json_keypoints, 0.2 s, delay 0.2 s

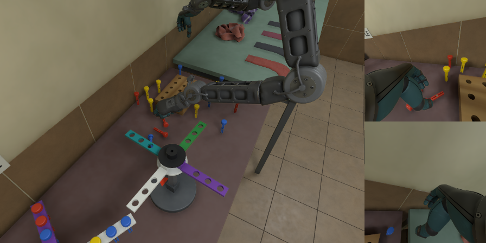R 282 -210 248, 0 0 -100, 57 -82 0, 60, tips 15 9 124, 21 84 125, 4 84 125, -12 85 122. L 337 214 83, 8 -36 -93, -97 -22 0, 35, tips 15 -22 125, 23 -73 125, 7 -72 125, -10 -40 66. Base. Camera 240 915 797, 3 -67 -74, -100 -6 2
{"right": {"points": [282.0, -210.0, 368.4, 259.1, -176.8, 248.6, 304.6, -242.2, 248.3], "thumb": [14.9, 9.5, 124.2], "index": [21.0, 83.9, 125.5], "middle": [4.0, 84.3, 125.2], "ring": [-12.5, 85.0, 121.8]}, "left": {"points": [327.3, 256.5, 194.9, 310.3, 207.4, 83.2, 364.2, 219.8, 83.2], "thumb": [14.7, -21.9, 124.8], "index": [23.4, -72.6, 125.4], "middle": [6.8, -71.8, 125.4], "ring": [-9.8, -40.4, 65.8]}, "base": [0.0, 0.0, 0.000]}

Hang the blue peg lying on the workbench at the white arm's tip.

{"right": {"points": [282.0, -210.1, 368.4, 259.2, -176.9, 248.6, 304.6, -242.3, 248.3], "thumb": [15.5, 9.1, 124.3], "index": [21.0, 83.8, 125.4], "middle": [4.0, 84.8, 124.9], "ring": [-12.5, 84.8, 121.8]}, "left": {"points": [318.0, 282.4, 147.9, 314.8, 216.6, 43.9, 366.2, 237.5, 43.8], "thumb": [14.8, -21.7, 124.8], "index": [23.4, -72.6, 125.3], "ring": [-9.8, -40.4, 65.7]}}
